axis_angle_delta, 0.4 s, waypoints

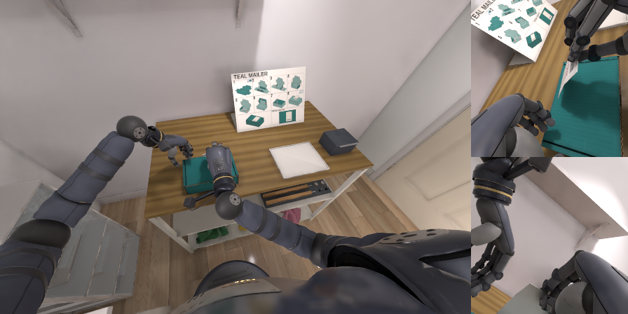R 513 -27 997, 82 0 -57, 57 0 82, 0, tips 16 41 123, 22 51 126, 3 52 125, -12 46 120, -28 49 110. L 554 88 941, -12 1 -99, -65 76 9, 40, tips 15 -19 124, 21 -75 125, 4 -75 126, -13 -75 122, -28 -77 109. Base. Head -14 50. Camera 125 -18 1424, 62 -16 -77, -24 -97 0

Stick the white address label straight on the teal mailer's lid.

right position: 0.0 0.1 -1.0; rotation: 0.13 0.11 -0.99 0.4; thumb: 0.2 1.5 -0.6; index: -0.2 -1.2 -0.5; middle: 0.1 -0.6 -0.3; ring: 0.0 0.0 0.0; little: 0.0 0.0 0.0
left position: 0.1 -0.3 -0.1; thumb: 0.0 0.0 0.0; index: 0.0 0.0 0.0; ring: 0.0 0.0 0.0; little: 0.0 0.0 0.0
base: 0.0 0.0 0.0
